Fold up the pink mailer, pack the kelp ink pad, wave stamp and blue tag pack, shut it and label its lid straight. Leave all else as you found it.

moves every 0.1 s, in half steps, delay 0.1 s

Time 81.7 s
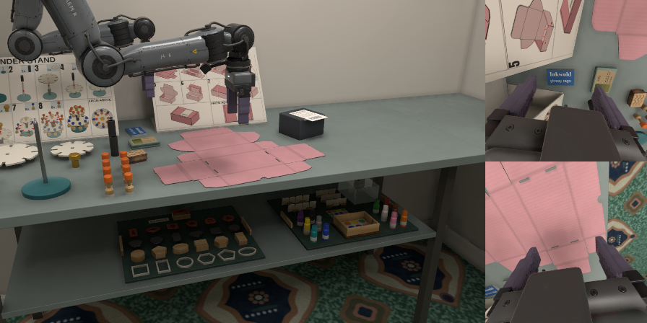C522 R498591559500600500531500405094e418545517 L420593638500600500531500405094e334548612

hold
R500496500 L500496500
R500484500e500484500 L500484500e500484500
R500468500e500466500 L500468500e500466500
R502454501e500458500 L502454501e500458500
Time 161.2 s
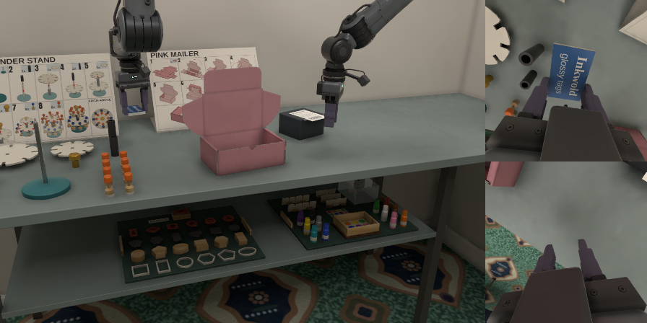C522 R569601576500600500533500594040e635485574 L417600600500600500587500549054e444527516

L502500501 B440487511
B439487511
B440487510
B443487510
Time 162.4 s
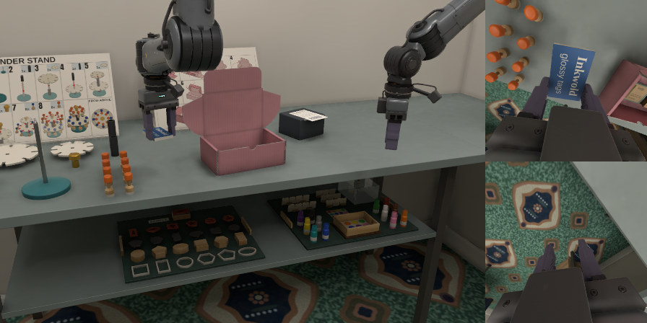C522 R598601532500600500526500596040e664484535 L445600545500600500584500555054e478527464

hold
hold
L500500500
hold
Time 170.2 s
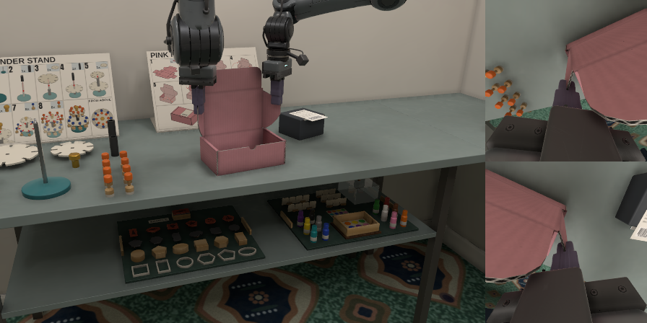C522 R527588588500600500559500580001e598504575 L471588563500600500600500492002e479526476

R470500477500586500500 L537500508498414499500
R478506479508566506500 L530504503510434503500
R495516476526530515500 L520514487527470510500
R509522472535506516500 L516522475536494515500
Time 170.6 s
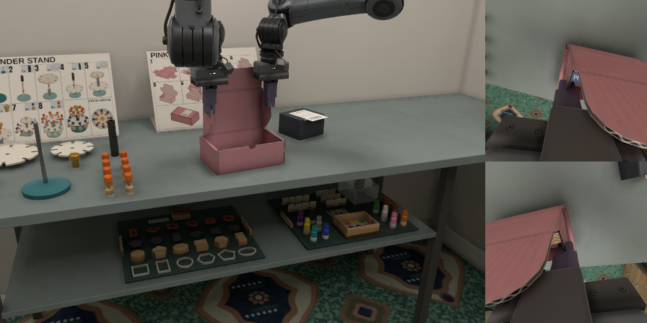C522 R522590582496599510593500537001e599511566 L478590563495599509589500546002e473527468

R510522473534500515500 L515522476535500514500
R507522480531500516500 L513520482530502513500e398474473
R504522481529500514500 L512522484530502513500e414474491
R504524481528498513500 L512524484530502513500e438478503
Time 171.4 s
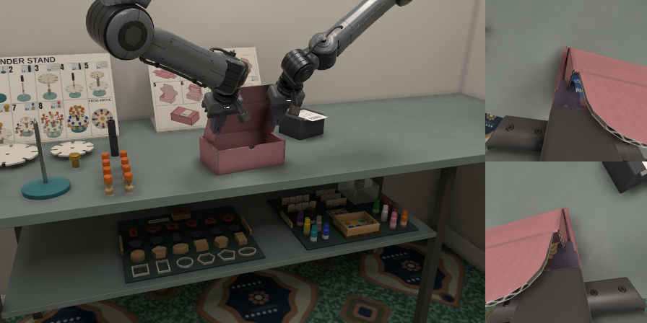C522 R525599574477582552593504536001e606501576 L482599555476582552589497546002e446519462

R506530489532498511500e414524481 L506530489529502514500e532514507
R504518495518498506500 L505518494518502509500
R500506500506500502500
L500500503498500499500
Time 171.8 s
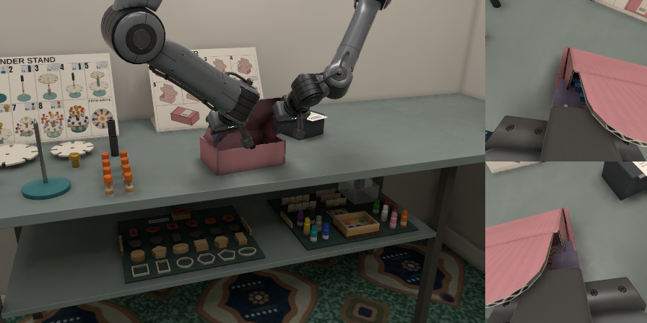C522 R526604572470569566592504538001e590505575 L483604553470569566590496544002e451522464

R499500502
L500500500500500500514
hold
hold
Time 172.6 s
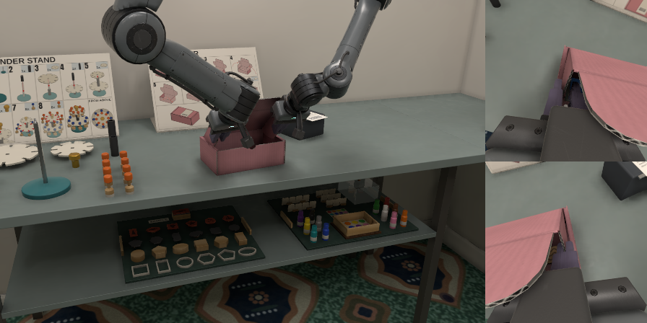C522 R526604573471570565593504538001e590505575 L483604553470569566589496545016e451522464

L511476476
L512456454498498496484
L472462451494482481500
L432472461492462464500e433464452
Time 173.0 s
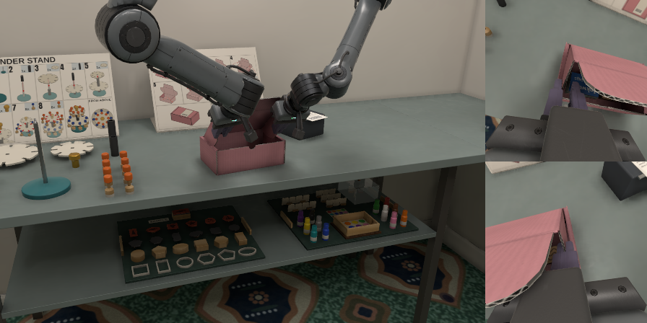C522 R526604573471570565593504537001e590505575 L484597546471571564588493547016e449521460

L436462482492444454500e449470461
L468446499493434450500e486486469
L494438511493430450500
L502438517492430451500
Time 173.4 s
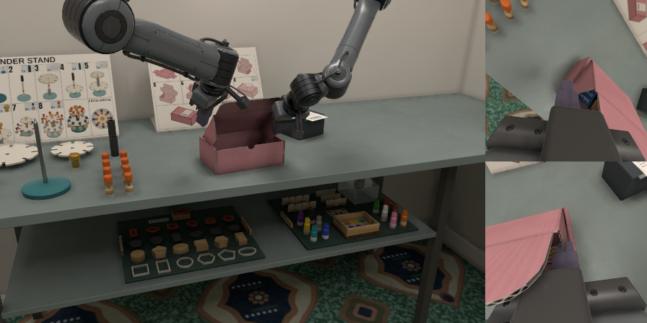C522 R526604573471570566593503537001e590505575 L473586544475586545546469583000e442516449

L516440522491428453500
L532446524491430456500
L564466531491438466500
L592486537489450474500
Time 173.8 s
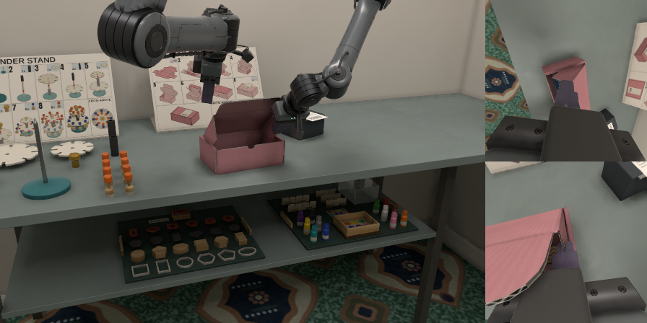C522 R526604573471570566593503537001e590505574 L479575548486594530492469595000e455521449

L600496543489458482500
L599502535491464486500
L563510513494478491500
R500500500500500500514 L526518489
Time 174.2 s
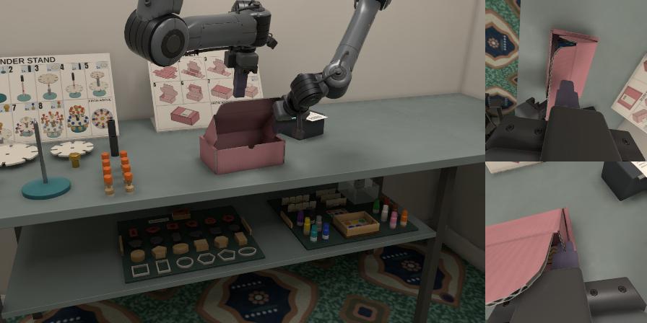C522 R526604573471570566593503537001e590505575 L500574556491598520461478589000e460524472

L504514485
L499504494
hold
R498500499 L500502500
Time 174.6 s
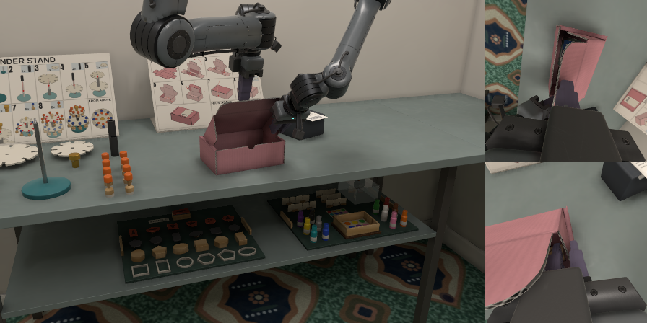C522 R526604573471570566593503537015e590505575 L502576554492598519459479589000e463525472

hold
R501496496
R511474476e497500500
R525454461e496500499
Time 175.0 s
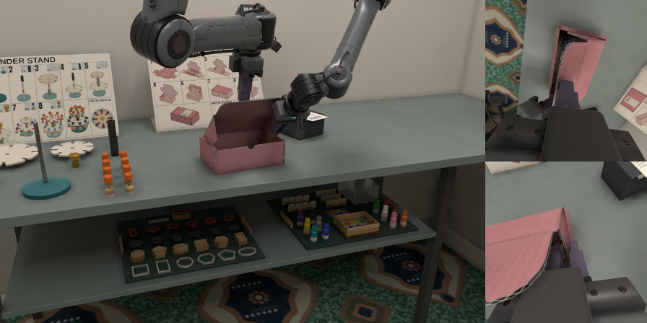C522 R527601571471570566593504538015e589505575 L502576554492598519460479589000e463525472

R554468485e530500500
R574494521497500500540e582496501
R566510535487498498540e622482504
R542516531475496494540e634468501
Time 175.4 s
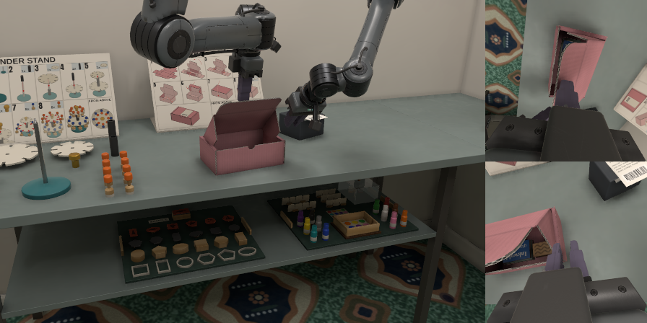C522 R538598571471572563593504538015e598504575 L502577554492598519460480589000e463525472

R527516528468494493540e624466491
R519516522466494492540e594470488
R506518515464494491540
R496518512463494492540
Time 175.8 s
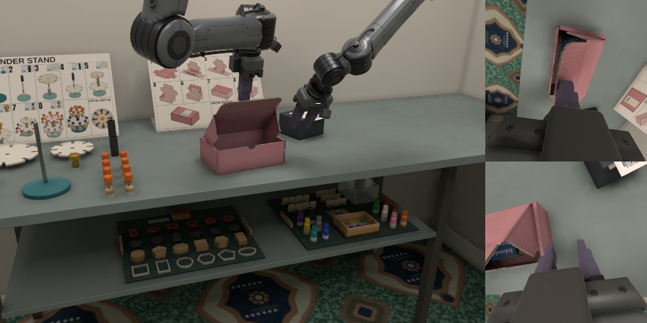C522 R543601576474586544591508540044e623498574 L502577554492598519460480589000e463525472

R496516512463494492540
R496518512460492490528
R492522514451492485500e449500524
R491522516446492485500e427502530
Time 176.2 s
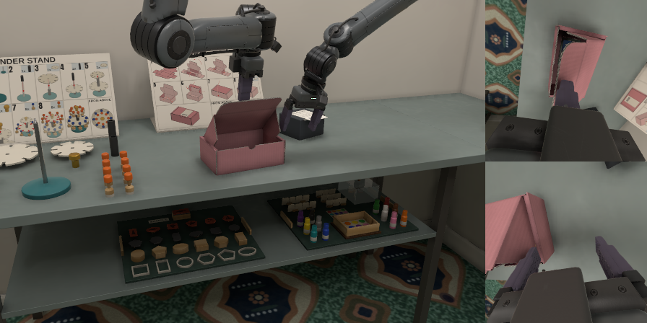C522 R542606579478596515590514541093e625497574 L502577554492598519460479589000e463525472

R493512510463494489500e446502522
R498504499485498496500
hold
hold
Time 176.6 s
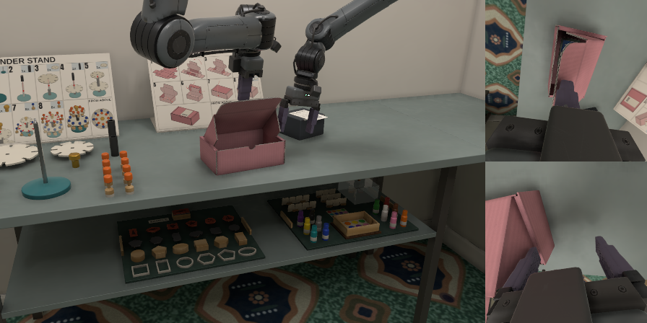C522 R541608581484598493590518540093e615497578 L502577554492598519460479589000e463525472

R493512500500502500500
R490522497
R492524497
R497524500 L500504497
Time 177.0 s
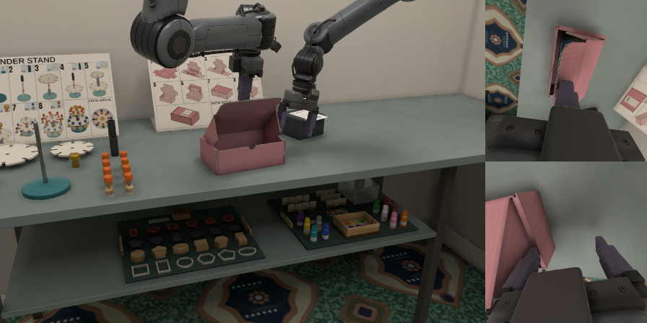C522 R540612580484598493590518540093e612499577 L502577554492598519460479589000e463525472

R502524501 L505520486498502499500
R503528502 L509542474494504498500
R504528501 L512562464488502496500
L513576462485500494500
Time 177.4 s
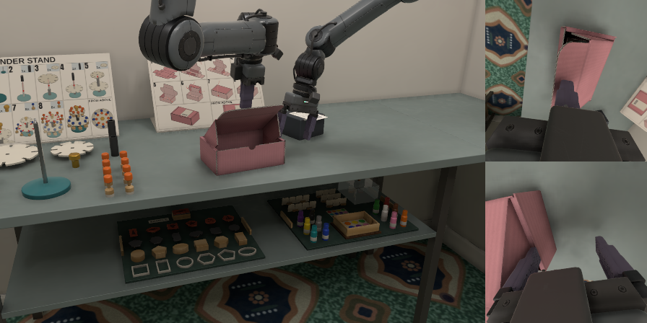C522 R539613580480597491589522540094e613499576 L504585550494599514461485591000e471526465

R504526501 L515584461483500492500e580502457
L513580462485500494500e569498472
L505550476491500496500
L500516490
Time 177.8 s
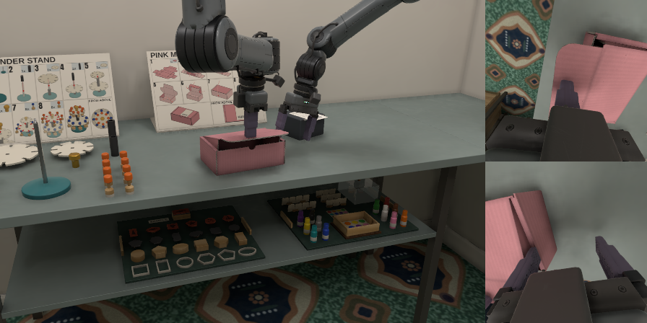C522 R539613580478597490589524540094e613499576 L507601543499600503460496592000e487526458

hold
R504524501505504486500
hold
hold
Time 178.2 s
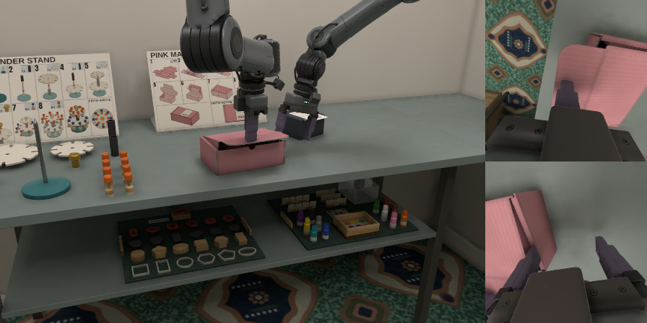C522 R539613580479597491589523540094e613499576 L507601542499600504460496592000e487526458

hold
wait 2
L496498499
hold
hold
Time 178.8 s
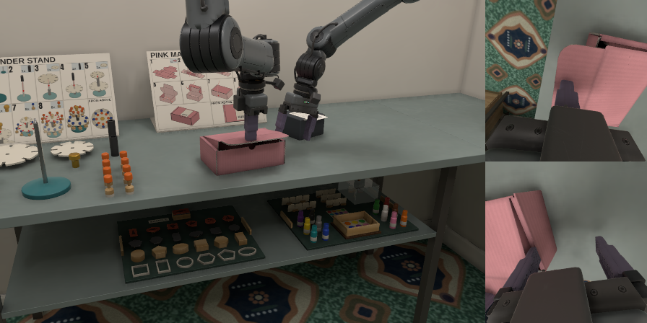C522 R539613580479597491589523540094e613499576 L507601543499600504460496592000e487526458

hold
L501534486496500499500
L506564475494500498500
L508562476494500498500
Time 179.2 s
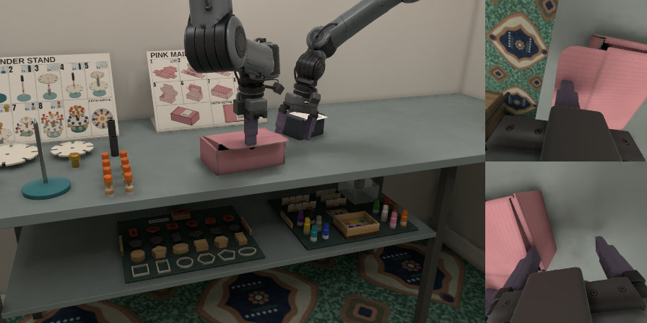C522 R539613580479597491589523540094e613499576 L507606541500600502460498592000e489526458

L504546485
L500534493
L500534490
L501532488
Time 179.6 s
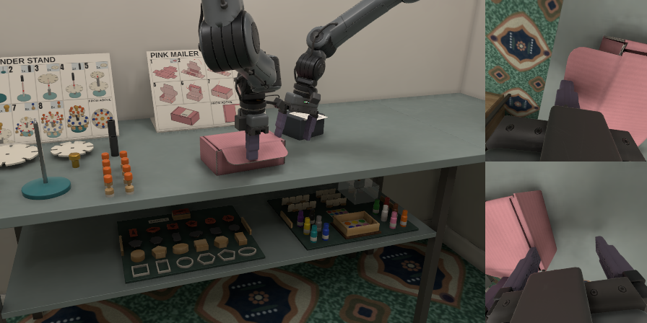C522 R539613580479597491589523540094e613499576 L508615539500600500460500592000e496525459

L502528484
L501524488
L498522496
L494514508
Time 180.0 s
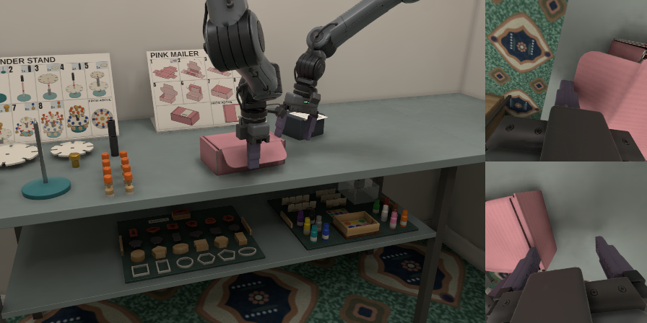C522 R539613580479597491589523540094e613499577 L509621538500600500460500592000e498525460

L491504516
L487488520
L488470526
L488458533
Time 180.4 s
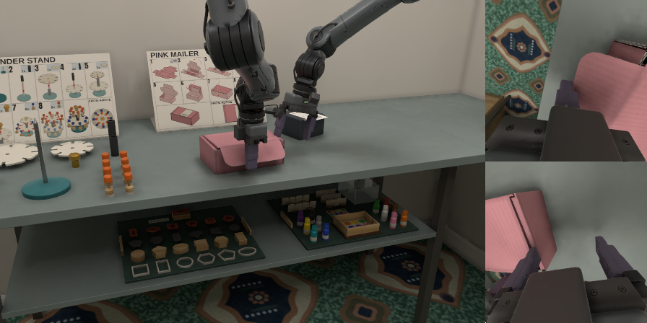C522 R539613581479597491589523539094e613500577 L506619540500600499460501592000e497525462

L485452539e476504512
L485452544
L486458542
L485470539
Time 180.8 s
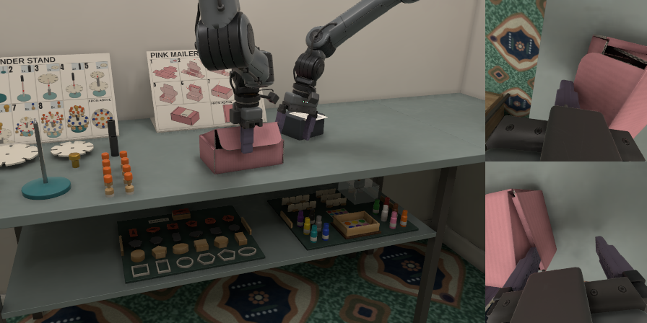C522 R539613581479597491589523539094e613499576 L504610547500600499460501592000e493526464

L485478539
L487486538
L489492532
L493496520
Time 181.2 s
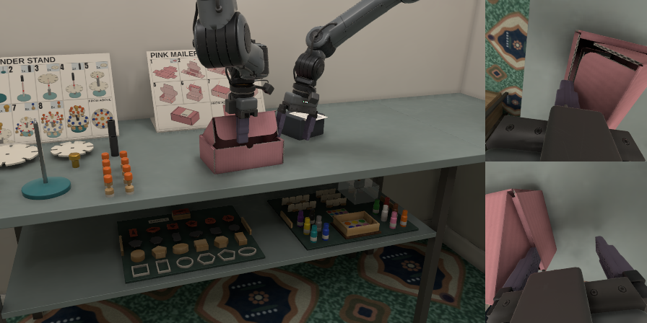C522 R539613581479597491589523539094e613500576 L500607555500600499460501592000e491526472

hold
hold
L515476456502502501500
L531450416502506501500
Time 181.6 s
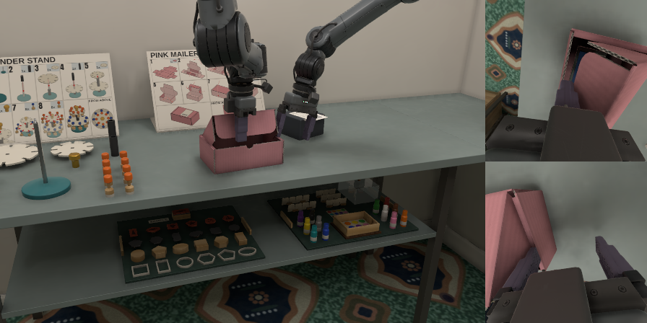C522 R539613581479597491589523539094e613500576 L500606555500600499460500592000e491526472

L530424417
L517402450
L497404500
L478424549498500499540
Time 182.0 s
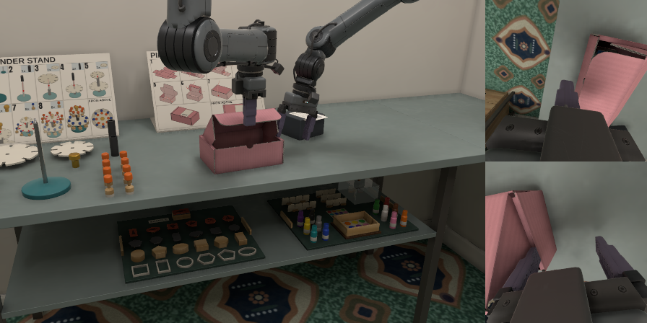C522 R539613581479597491589523539094e613499577 L505585543499600501463499593000e473526463

L465460589498500499540
L461492595498500499540
L475502559498500499540
L491502518500500500540
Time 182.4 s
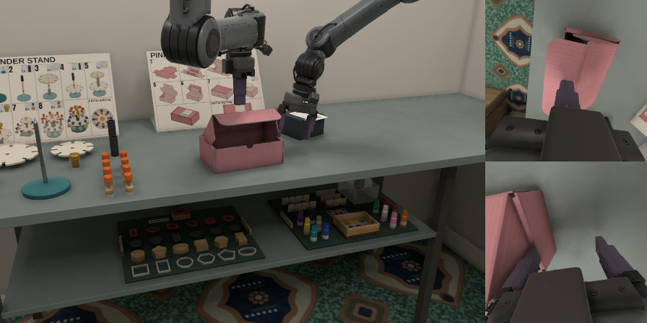C522 R539613581479597491589523539094e612500576 L498580561501600499463501593013e477526477

L497502498502500501540
L498500496502500501532
hold
hold
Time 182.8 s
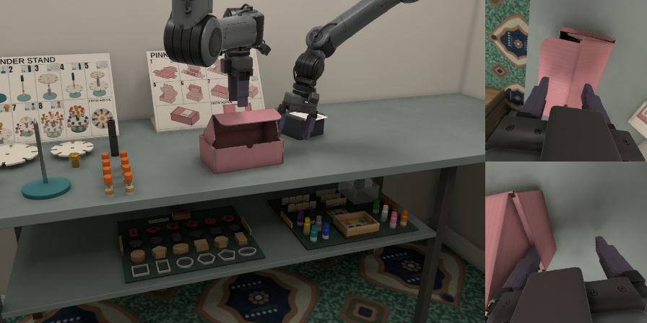C522 R539613581479597491589523539094e612500576 L498581561500600500463500593060e477526477

hold
L500502497
L500506497
L500528497
L501550496
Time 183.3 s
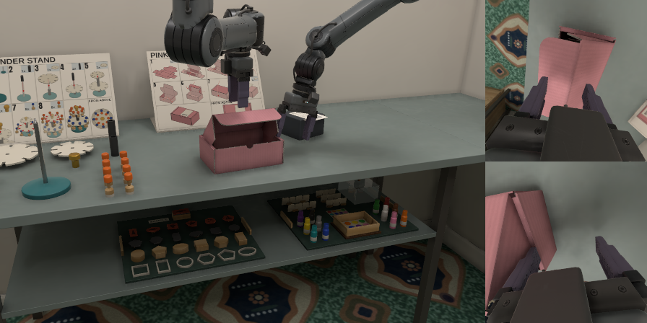C522 R539613581479597491589523539094e612500576 L498582561500600500463500593060e477526477

L501548496502500501500
L498538499508500503500
L496532502517500508500
L497532500523500510500e507502460
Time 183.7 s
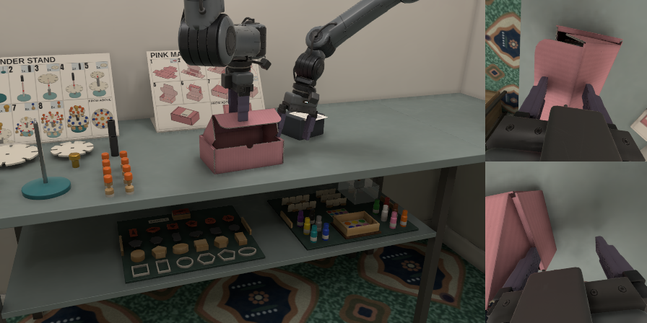C522 R539613581479597491589523539094e612500576 L498592561498600504463495593060e484526474

L496530502526500509500
L496528505521500508500
L494526508514500505500
L494524511
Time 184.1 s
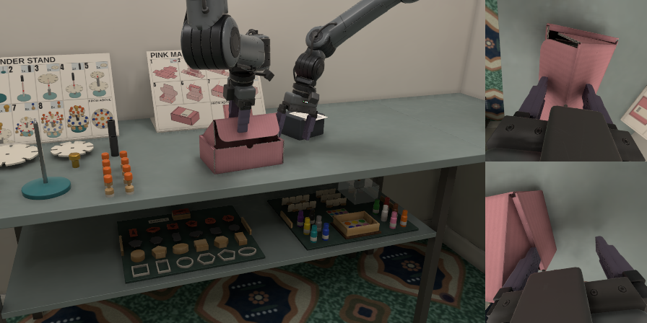C522 R539613581479597491589523539094e612499576 L497599563492597521463477590060e487527467

L496522505508500503500
L497518500512500507500
L501518496517500508500
L500518493518500506514
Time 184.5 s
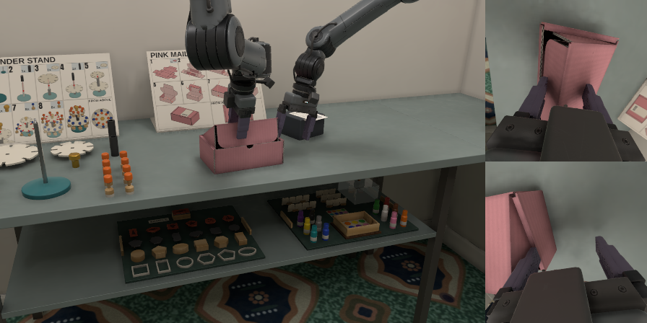C522 R539613581479597491589523539094e612499576 L497603563488595529464469588060e488526464

L502518487500500500500
L504516481479500492524
L506514479465500486500
L508514476461500485500
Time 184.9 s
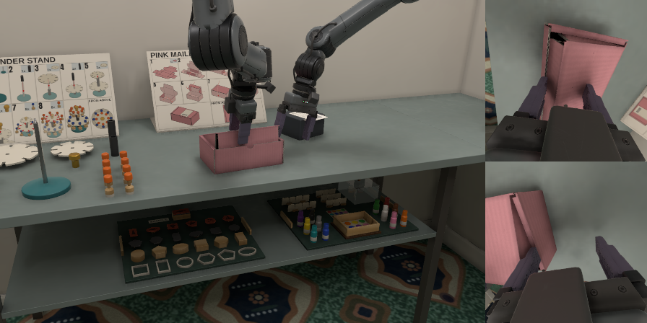C522 R539613581479597491589523539094e612499576 L498606560493598518463480591075e490526466

L504510485464500485500
L502510491468502486500
L500514493477500490500
L501516496486500495500
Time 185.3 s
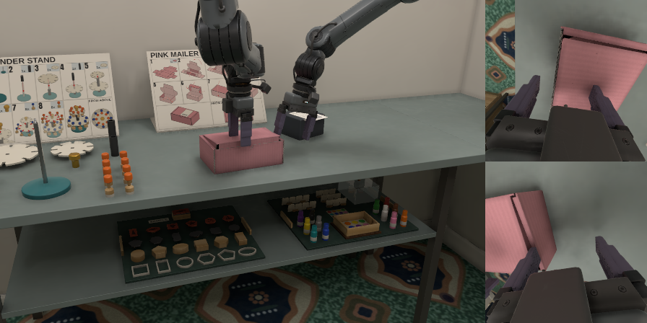C522 R539613581479597491589523539094e612500576 L499608559502600496463504593084e493525476

L501512496
hold
hold
R520482507517492488500 L496454512505500504500
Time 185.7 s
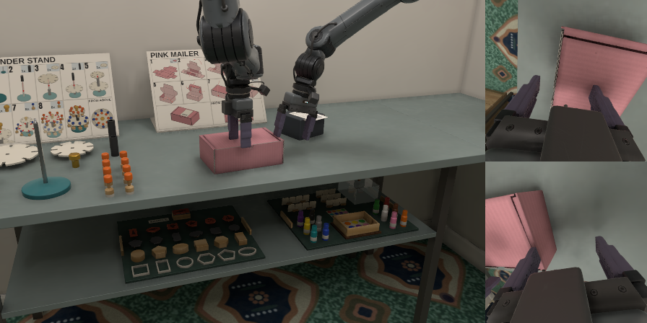C522 R539613581479597491589523539094e612499576 L499609559503600494463506593084e493525478

R533442520534480485500 L493404532511500506460
R538438539551462489500e544454521 L492390557509500502460
R546460552562448491460e548454516 L489398574503500500460
R545476547560446493460e544462508 L490412573
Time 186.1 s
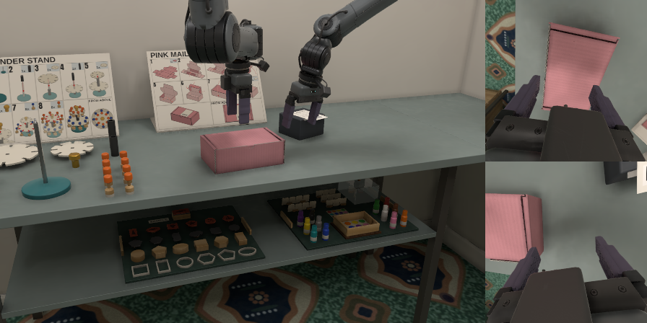C522 R547602588484596521575498566093e623491580 L497587570500600500463500593084e484525483

R541482539555450494460 L492426564
R536482535552452494500 L491442551500500500460
R536482535551452496500 L494470528502500501460
R538482536551452496460e512498494 L498494506500500500460
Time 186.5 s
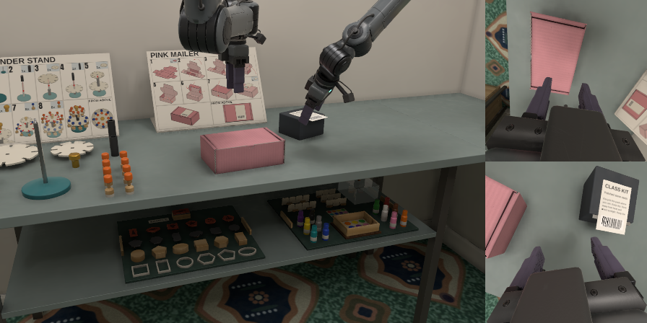C522 R555598596476585547549469581072e628486581 L495575580500600500463500593040e482523493

R538480536556448495461e509514484 L502502497500500500468
R539476537564442495500e520524470
R540472540568438496500e537532451
R544470538569436495500e546532439
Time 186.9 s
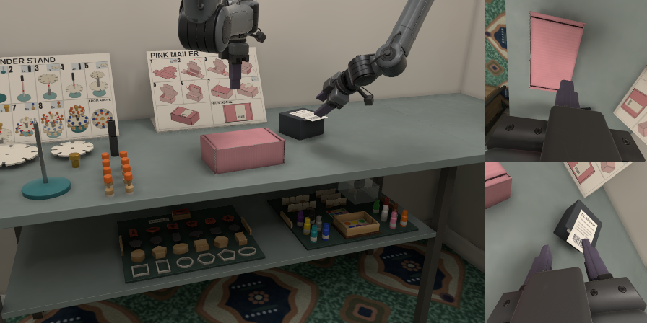C522 R564593605452557566510428569037e634489575 L496575580500600500463500593000e481523494

R545470537569436495500e531528448
R545470534571436496500e513530460
R533478522555450497500e498528473
R516492505525476496500e497516488
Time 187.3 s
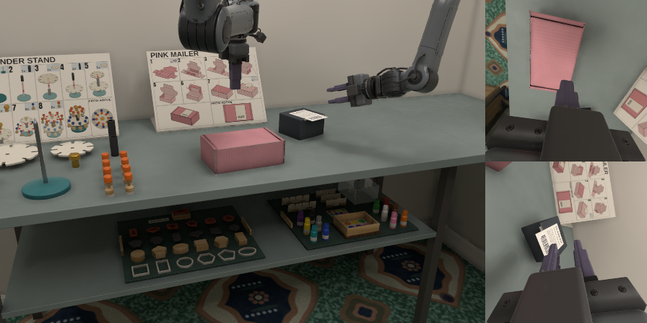C522 R573587612426530560485405528026e638493567 L496575580500600500463500593000e481522494

R502498501 L497500500
hold
hold
hold
hold
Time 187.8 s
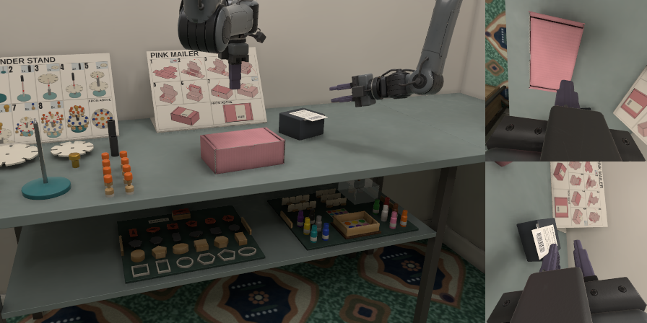C522 R574586612423527558483404522026e638495566 L495575580500600500463500593000e481523494

L502502501
hold
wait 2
R500506500 L502506501
R500518500e500520497 L502518501e501518498
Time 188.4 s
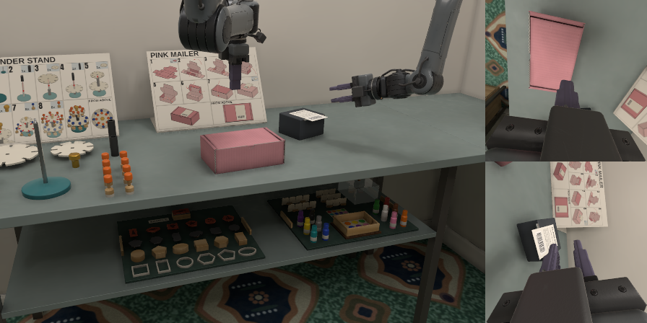C522 R574586612423527558483404522026e638495566 L496575580500600500463500593000e482522494

R500534500e501536498 L501534498e500536497
R500546497e498546499 L500544497e500544497
R501546498e497546498 L500544500e503542500
R500538500e500540500 L499540502e500540500
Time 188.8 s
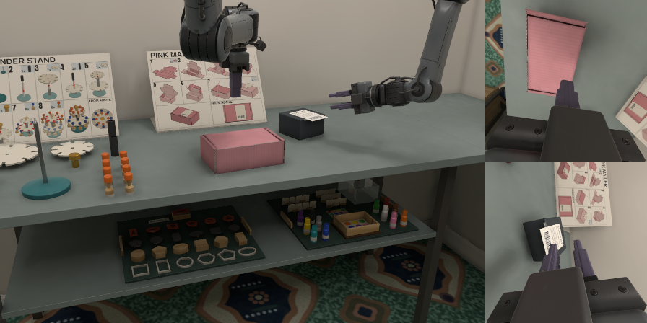C522 R574593612423527558483404522026e637502565 L496582580500600500463500593000e482529493

R500526500e505528504 L500526500e496534502
L500510500e496518502
Le500504500
hold
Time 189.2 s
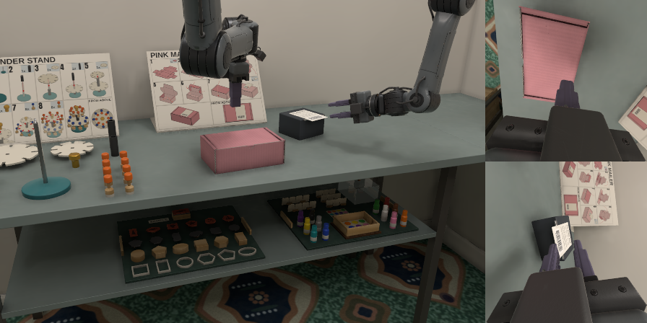C522 R574599612423527558483404522026e638508566 L496588581500600500463500593000e482536494

hold
hold
R484532525502498501500
R466564552
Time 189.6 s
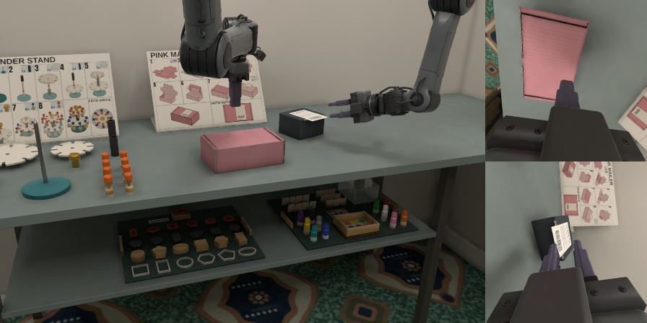C522 R574600613423527558483404522026e638508566 L496588581500600500463500593000e482535494

R459552551499498502500
R467522543497500500474
R484506531
hold
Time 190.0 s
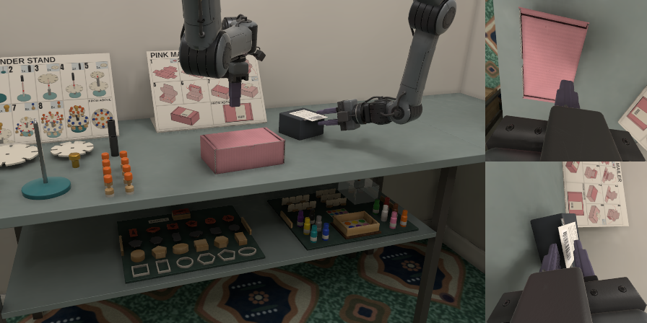C522 R566609624422526556483404522026e624520562 L496588581500600500463500593000e482535494

hold
R500500500
hold
hold
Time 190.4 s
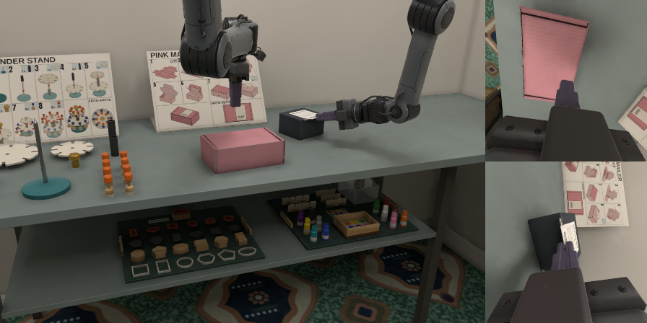C522 R565608624422526557484404521000e624520562 L496588581500600500463500593000e482535494

R503498500
R504482498
R505464496
R509452492500500500500
